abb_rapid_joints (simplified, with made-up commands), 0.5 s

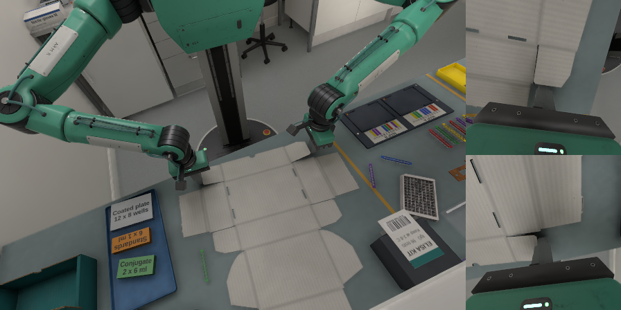R joints 72 46 -102 113 69 -70 71, 480 -181 16, 0 6 -100, 0 -100 -6, 0. L joints 73 48 -102 113 70 -70 -21, 480 202 16, -1 -5 -100, -100 1 1, 0. Torso joints 693. Base. Camera 898 -64 689, -58 1 -81, 22 96 -14
T_ROB_R: MoveAbsJ [72.4,45.5,-101.7,112.8,69.5,-69.8,71.5], v10, fine, tool0;
T_ROB_R: g_MoveTo 0.0;
T_ROB_L: MoveAbsJ [72.9,48.0,-102.2,113.3,69.8,-69.8,-20.9], v10, fine, tool0;
T_ROB_L: g_MoveTo 0.0;
Set_torso [693.0];
Set_base [0.0,0.0,0.0];

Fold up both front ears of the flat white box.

T_ROB_R: MoveAbsJ [68.9,50.5,-96.3,113.9,77.0,-57.3,63.3], v80, fine, tool0;
T_ROB_L: MoveAbsJ [69.7,52.8,-97.0,114.2,77.9,-57.6,-29.0], v80, fine, tool0;
